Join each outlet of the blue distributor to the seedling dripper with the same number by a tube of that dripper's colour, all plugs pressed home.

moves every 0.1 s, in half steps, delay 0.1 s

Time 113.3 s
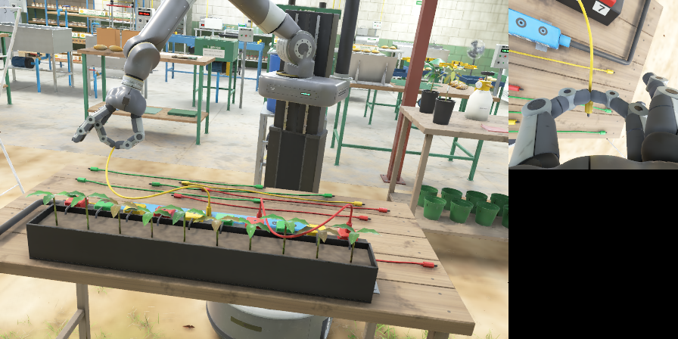C520 R408604548475591468404472495000t500484659i530594676m500504661r470595676e470476630

R533490437472522497500
R531490436472520499500
R531492438469518501500r500499500
R533492439467516501500m500486491
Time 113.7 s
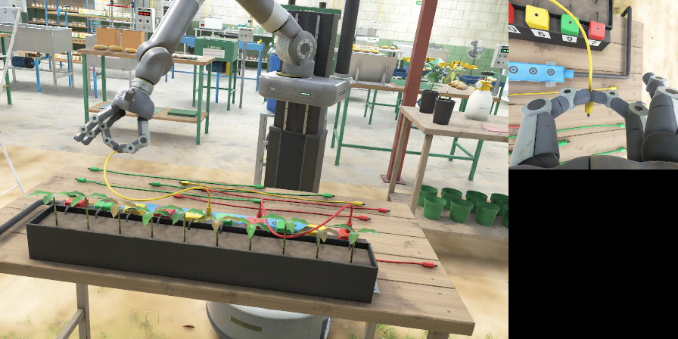C520 R414602534470583454405475517000t500484659i530594676m500504661r470595676e476474622

R532492441467516501500m500486490
R530492442467514501500e532502453
R530492444465512502500e528508456
R528492444465510504500e519516461
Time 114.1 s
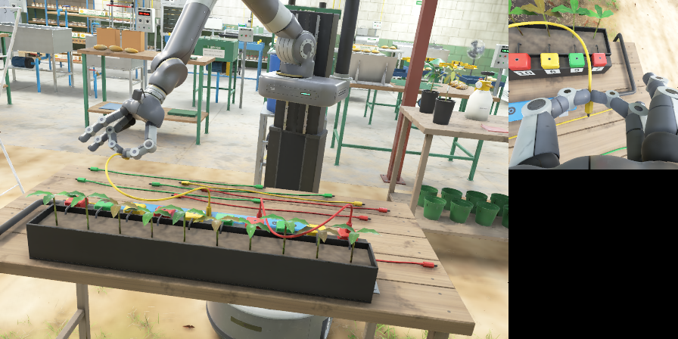C520 R421600521464570439408481533000t500484659i530594676m500504661r470594676e483474613

R527494448465510504500e510522465
R527492448465510504500e501528468
R527494450465510504500e497534471
R525496451466510506500e493544470
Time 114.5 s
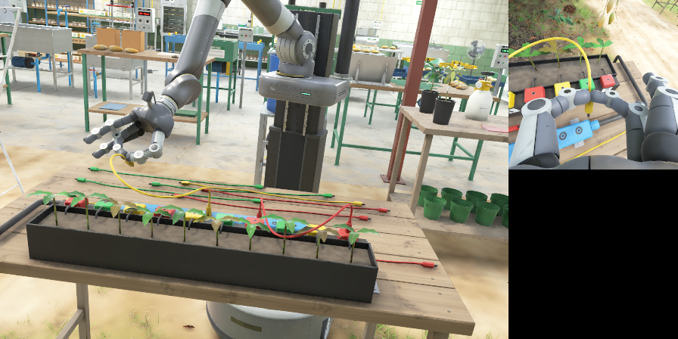C520 R427598509457551426411489544000t500484659i530594676m500504661r470594676e484480605

R525502451466510508500
R522512453466510506500
R518534454468510507500
R513550460475508506500
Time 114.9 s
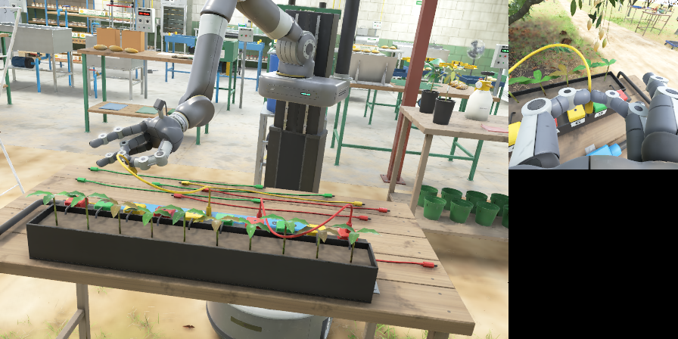C520 R432599498449530419415497553000t500484659i530594676m500504661r470594676e481494598

R509554473485504504500
R502542486t500509495m500487491
R501522494498500502500t500507496m500489493
R500508498t500505497i500499500m500493495
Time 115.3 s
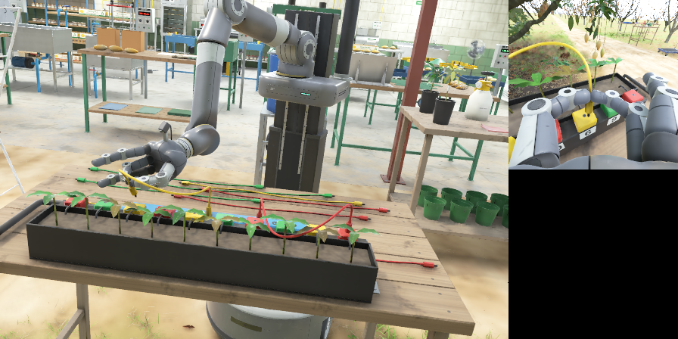C520 R433609493446521419417500556000t500484659i530594676m500504661r470594676e479507594

hold
Ri500501500
Ri500501500
hold
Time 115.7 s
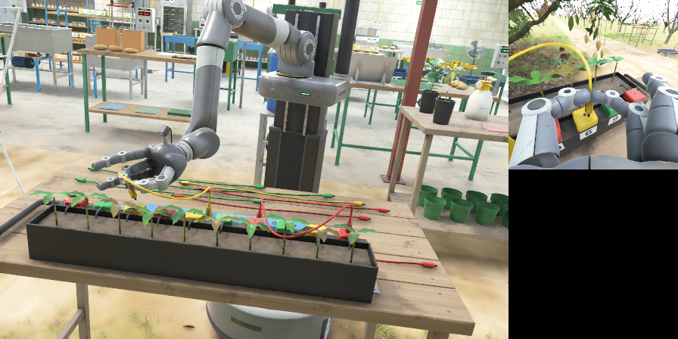C520 R433609493446521419417500556000t500484659i530594676m500504661r470594676e478507594

hold
R502502490
R505506483
R505508485
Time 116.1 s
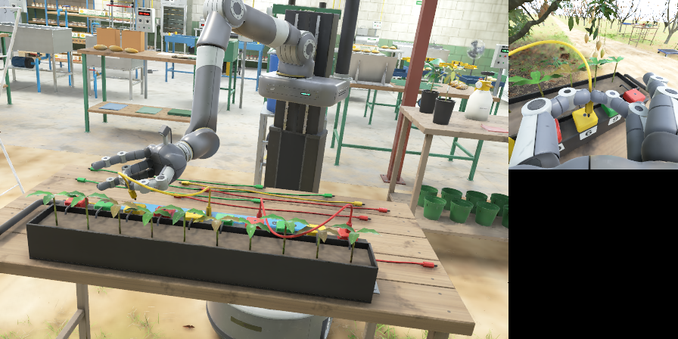C520 R433609491446521419417500555000t500484659i530594676m500504661r470594676e479508593

R501508494
R498508498
R499510496
R499510494
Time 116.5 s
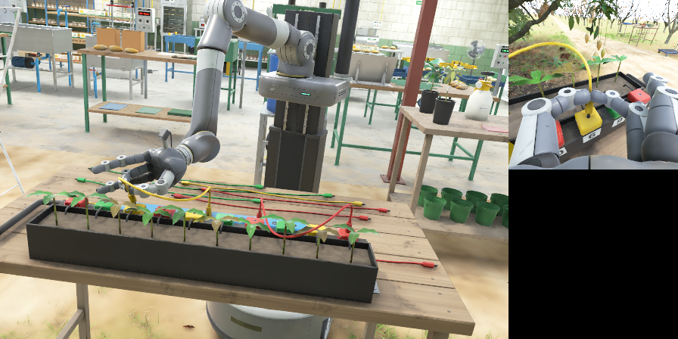C520 R433611490446521419417500556000t500484659i530594676m500504661r470594676e479510592

R497510495
R498510498
R500510502m500492495
R507510509t500506496m500490494r500501500
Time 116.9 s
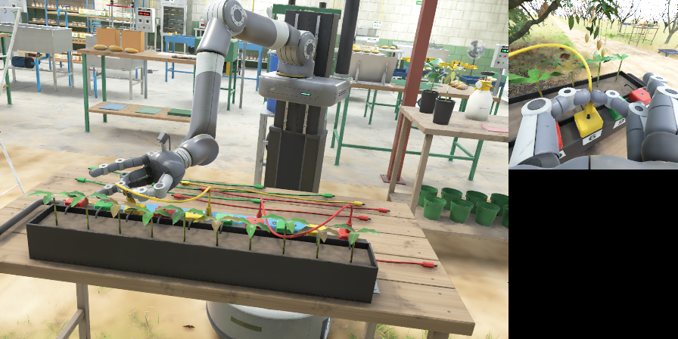C520 R433613488446520419417500556000t500484659i530594676m500504661r470594676e479512592

R511510516t500507496m500489493
R513512518t500508495m500488492
R513512518t500509495m500486491
R513514520t500510494m500485490
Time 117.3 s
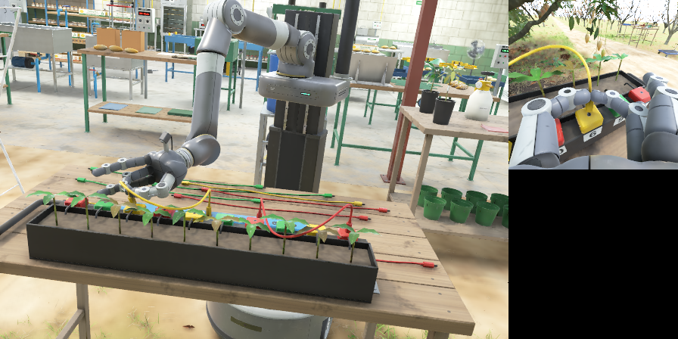C520 R434613490446520418417500555000t500484659i530594676m500504661r470595676e479511593

R511514520
R507514515
hold
hold
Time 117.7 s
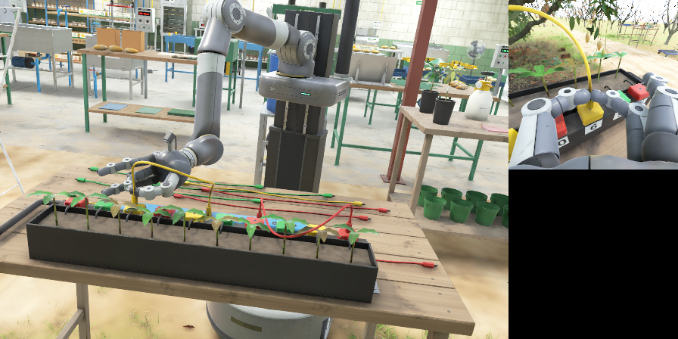C520 R436613493446520418417500555000t500483659i530594676m500505662r470595676e478511593

hold
hold
R501512508
R500520510
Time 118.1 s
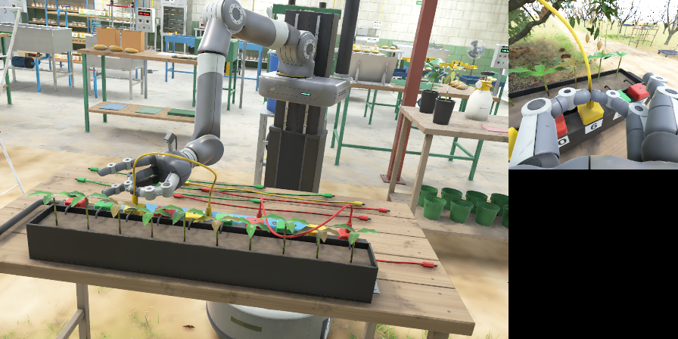C520 R436613493446520418417500555000t500483659i530594676m500505662r470595676e478511593

R502532513
R502540514e501522492
R502546514
R502544513
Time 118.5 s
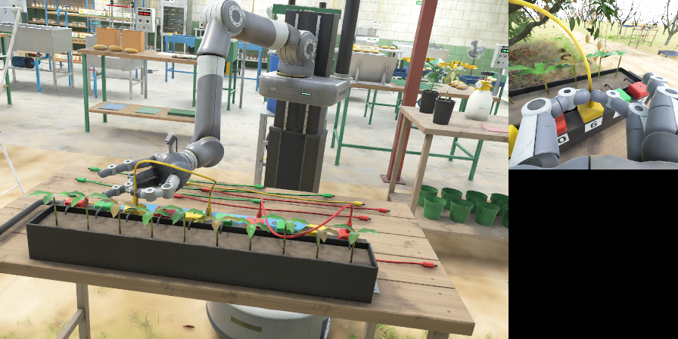C520 R436614493446518418417500555000t500483659i530594676m500505662r470595676e478513592

R502546513
R500548510
R499544508
R499532506
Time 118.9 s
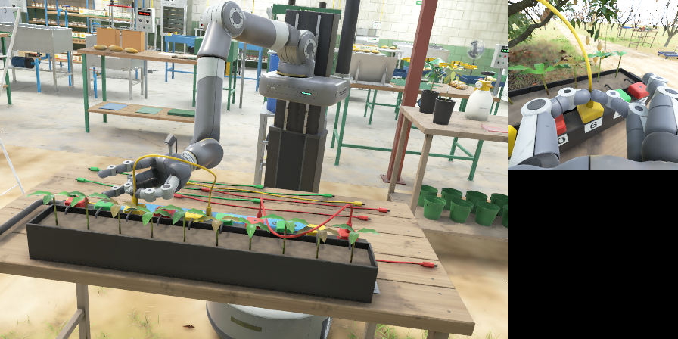C520 R436615493446517418417501555000t500483659i530594676m500505662r470595676e478514592

R499518504
R500510502
R500506500
R500504500
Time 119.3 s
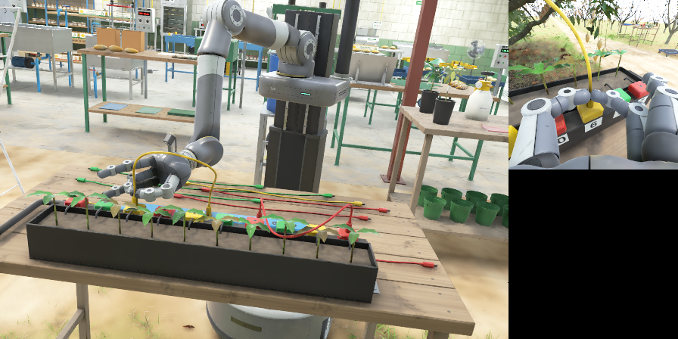C520 R436614493446520418417501555000t500483659i530594676m500505662r470595676e479512593

hold
R500504500
hold
hold
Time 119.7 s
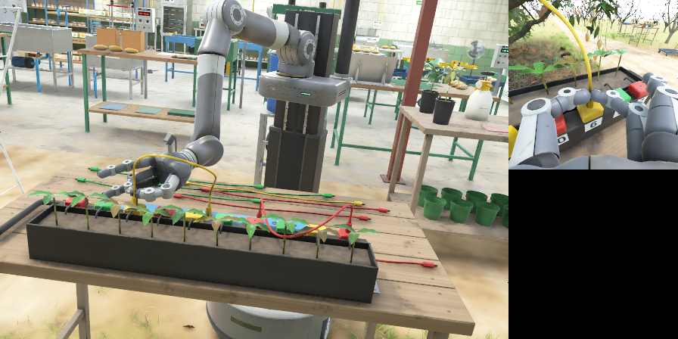C520 R436614493446520418417500555000t500483659i530594676m500505662r470595676e479512592

hold
R500502500
Rt500507495i500507497m500491492r500506497
Rt500499497i500519490m500505496r500517491
R504500503t500493499i500520489m500516498r500517490
R515492521t500491500i500516489m500517499r500519488
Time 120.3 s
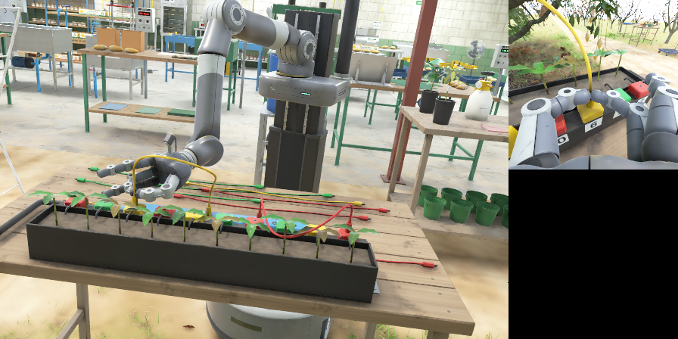C520 R436615493446521419417500555001t500483657i530607671m500507659r470606671e479511592

R523482543t500491501i500511492r500515489
R521466556503500496500t500496500r500512491
R516456564508500491500t500499500i500507494m500502500
R514454561517500485500
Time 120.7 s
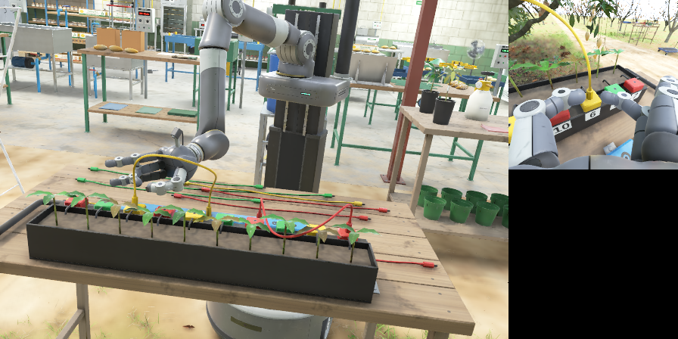C520 R441609502446523419417501556025t500475658i530618663m500523660r470623658e478500598

R515460555524500478500i500505496
R519472544527498474500r500502498
R520484536529498474500i500505496
R523492530529498474500i500503497
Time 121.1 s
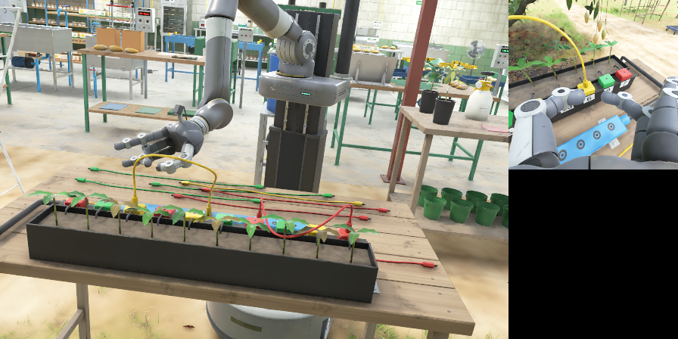C520 R445603514452545425417505556025t500475658i530622659m500523660r470623659e484479606

R530496527529500472500
R534498528529498472500i500502498
R538500529529498472500i500504496
R538502529529498474500r500503497
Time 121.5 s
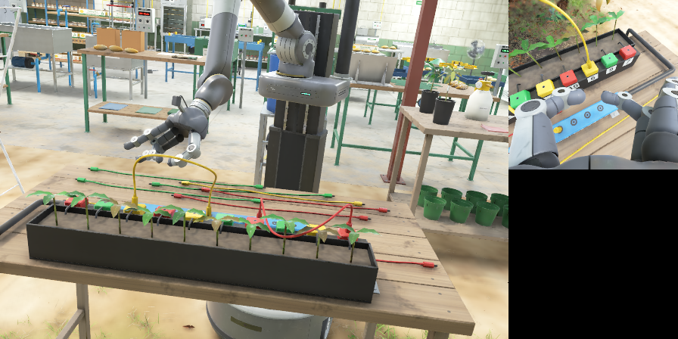C520 R451603521464568436418510556025t500475658i530622660m500523660r470623659e491468611

R540502527529498474500
R542504529529500472500
R541504531529500472500
R543502532529502474500
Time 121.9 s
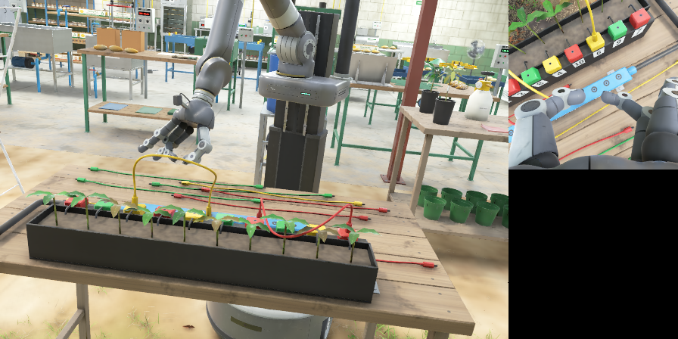C520 R461604528480585452420514558025t500475658i530622660m500523660r470622659e498463612

R547504532529502474500
R549504533529504474500
R550504537529506474500
R556506542529510474500e518500487
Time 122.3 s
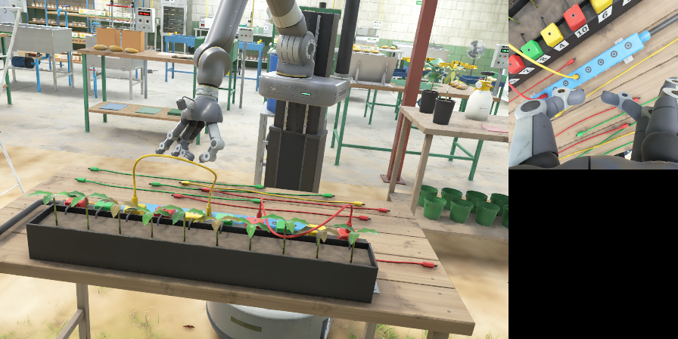C520 R472605536496596471425516564025t500475658i530622660m500523660r470622659e505461609

R560506543526514476500
R561508545526518478500
R565508548524520480500
R567508550521526481500
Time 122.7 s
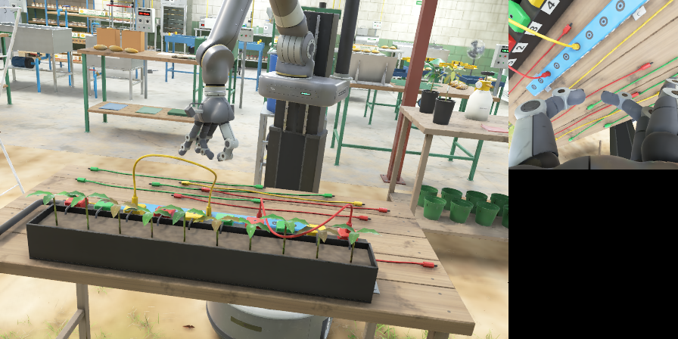C520 R485606546511599489436515575025t500475658i530622660m500523660r470622659e509460607

R565506548519530485500
R561508545518530489500
R554514540515532493500
R547520534515534494500
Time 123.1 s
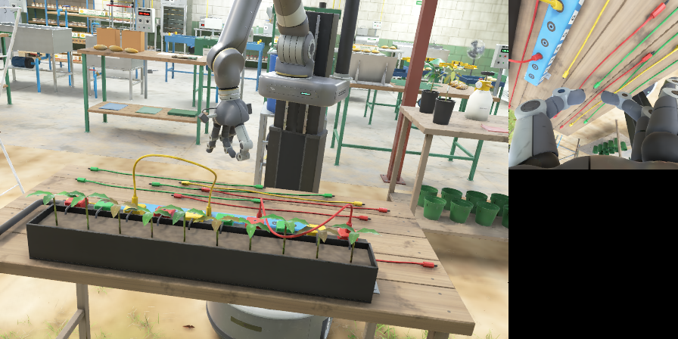C520 R499608556519598499456510589025t500475658i530622660m500523660r470622659e514459606

R539524531513534496500
R534528526513534498500
R529532521512534500500
R525538519512534500500
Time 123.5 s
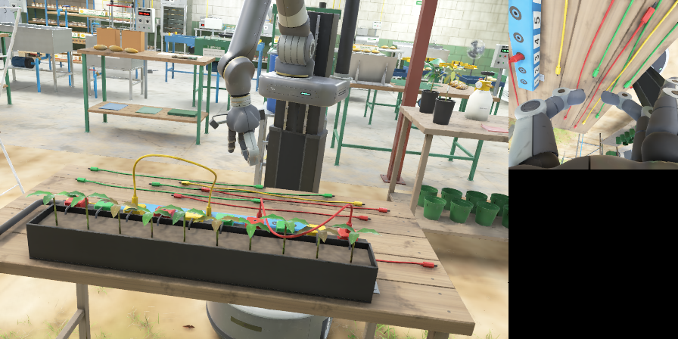C520 R508613563522598503481501598025t500475658i530622660m500523660r470622659e518460602

R522548516512534500500e499528469
R516566513510530500500
R511578508508524499500
R505572505504514501500
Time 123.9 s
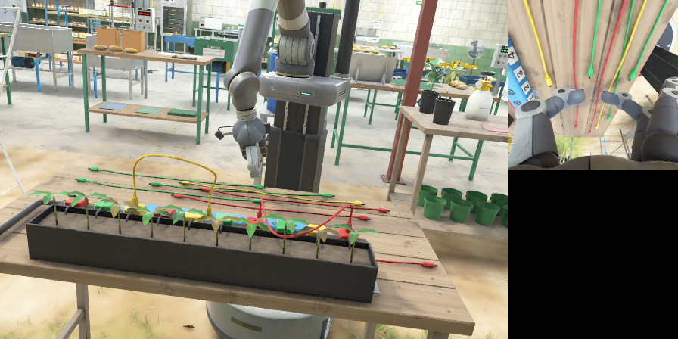C520 R512626566523597506505492600025t500475658i530622660m500523660r470622659e516469594

R502552500
R502528500
R500510500
hold
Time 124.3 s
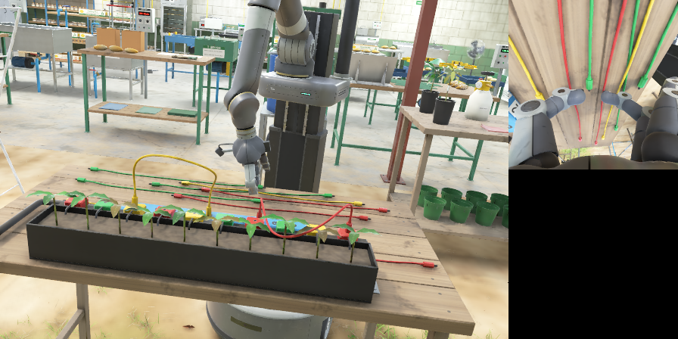C520 R513636567523597506509491599025t500475658i530622660m500523660r470622659e514475590

hold
hold
R496520501
R492538501
R492540499
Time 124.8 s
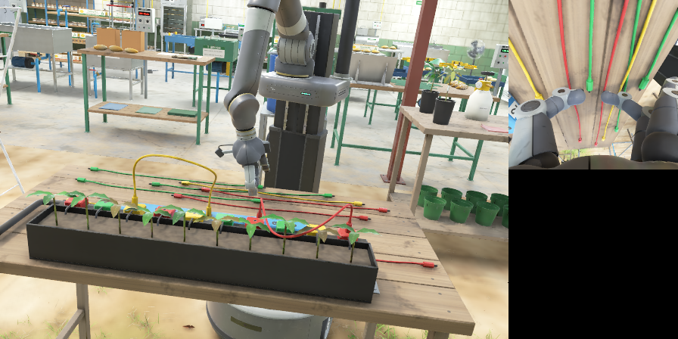C520 R512639567523597506509492599025t500475658i530622660m500523660r470622659e512479588

R496532499
R500526502
R500522500
R500516500
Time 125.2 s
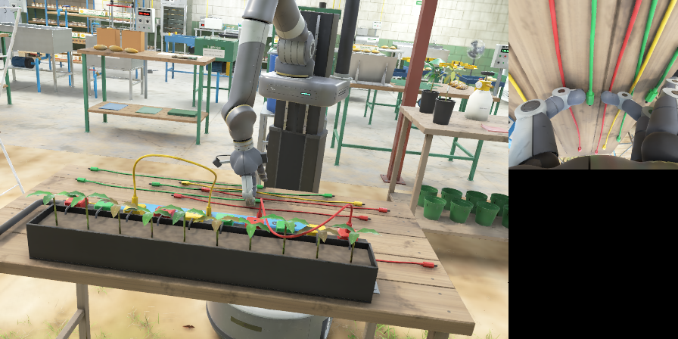C520 R511646567523597506509492599025t500475658i530622660m500523660r470622659e509484586

hold
Ri500505495
hold
Rt500499502i500506494
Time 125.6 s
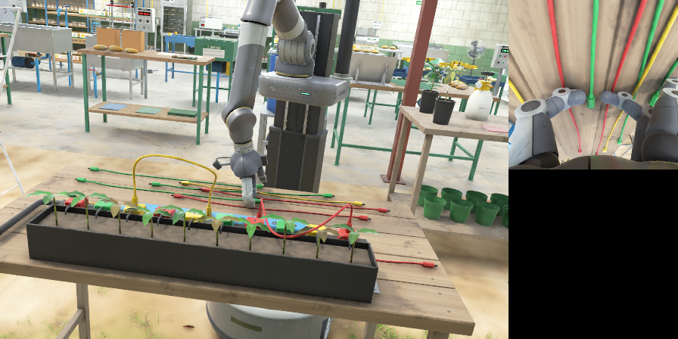C520 R511646566523597505509493599024t500476657i530622659m500523660r470622659e509484586

Ri500506494
Rt500498502i500506494
Ri500504495
Ri500502498
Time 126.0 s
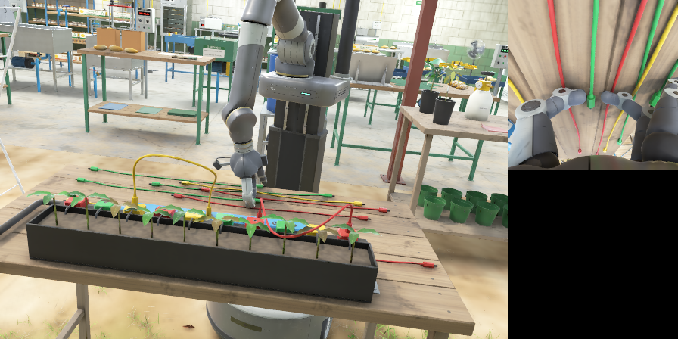C520 R511646566523597505509493599024t500476657i530625657m500523660r470622659e509484586

Rt500498503
hold
Rt500500502i500501499m500498500r500502498
Rt500504501m500495500
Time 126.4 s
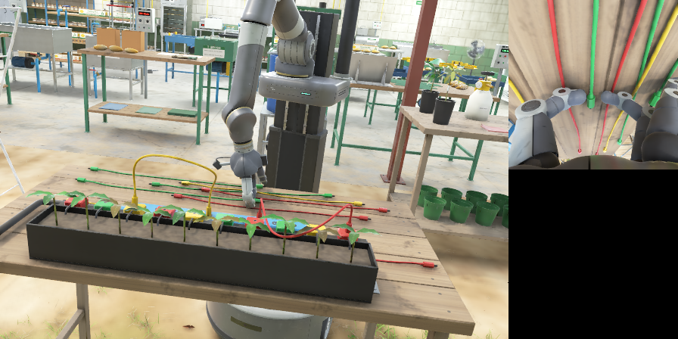C520 R511646566523597505509493599024t500476657i530624658m500523660r470622659e509484586

hold
Rm500495500r500503497
Rt500503500m500495500
Rt500503500m500495500
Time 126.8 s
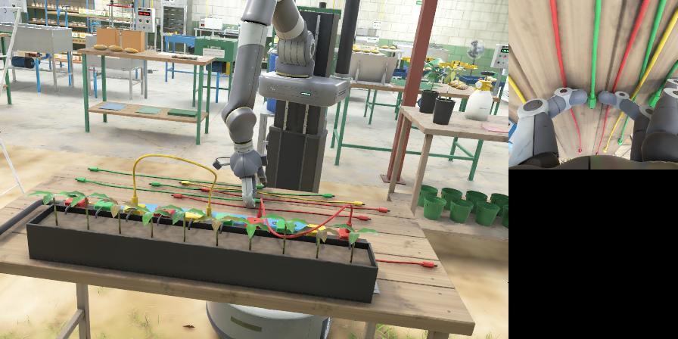C520 R511646566523597505509493599016t500478658i530623659m500517660r470621660e509484586

Rt500499500m500495500
Rm500495500
Rm500495500
Rm500495500
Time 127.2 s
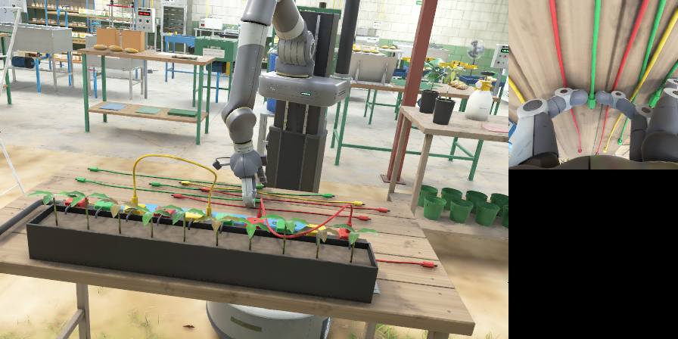C520 R511646566523597505509493599010t500478657i530623659m500512660r470621660e509484586

Rt500499501m500495500
Rm500495500
Rt500501501m500499499
Rt500505499i500499500m500494496r500502498
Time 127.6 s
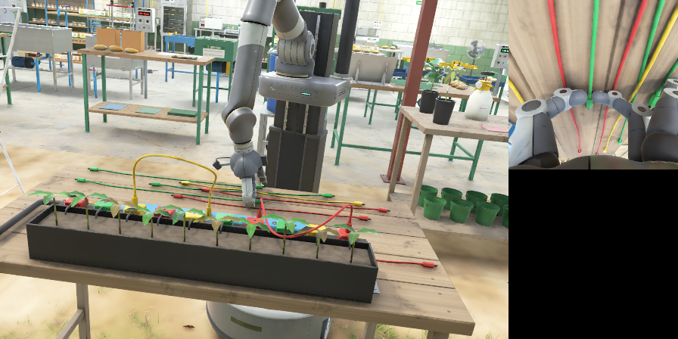C520 R511646566523597505509493599006t500478657i530623659m500507660r470621660e509484586

Rt500509498i500496503m500490494r500498502
Rt500510497i500493506m500487492r500494505
Rt500509497i500492506r500492506
Rt500509497i500491507m500488493r500491506
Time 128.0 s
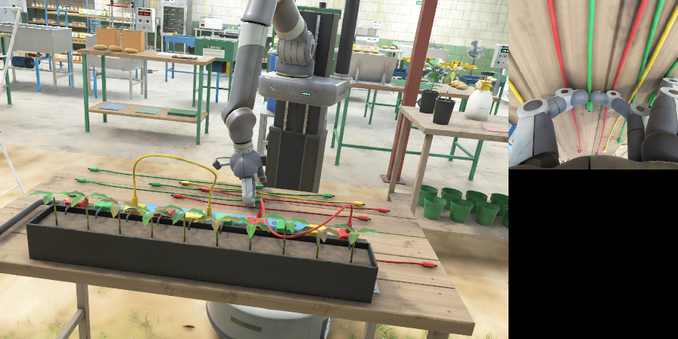C520 R511646566523597506509492599001t500481657i530619662m500505659r470618663e510484585

R500500500i500491507r500492506
R500480500r500492505
R500454500i500492505m500487493r500492505
R500432498495492503500m500488493r500495503
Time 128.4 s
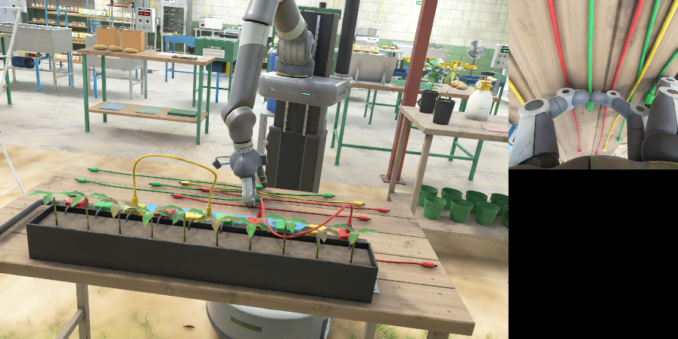C520 R511643566523597507509491599000t500482657i530611668m500505659r470608670e512480587

R497422493493480507500t500506498i500497502m500491496r500494503e530432540
R496434489490474510500i500493504m500491495r500494503
R494452487488470512500t500507497m500489494
R493462485485468514500t500508496i500497502m500488493r500495502
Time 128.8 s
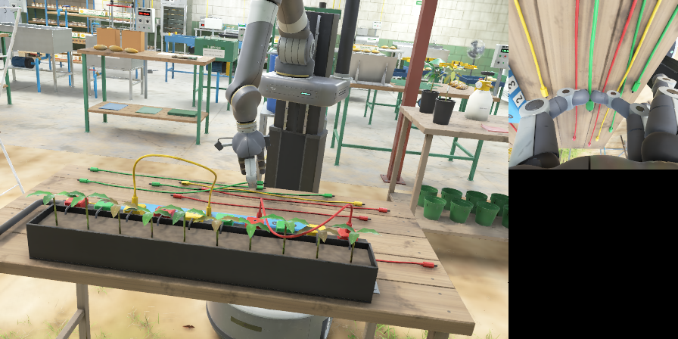C520 R510628565516599503495498600000t500482658i530604672m500505660r470601674e518467595

R491466482485468514500t500509496i500497501m500486492r500495502
R489468480485470514500t500510495i500498501m500486491
R488470476485470514500i500499500r500497501
R486472473485472516500i500497501
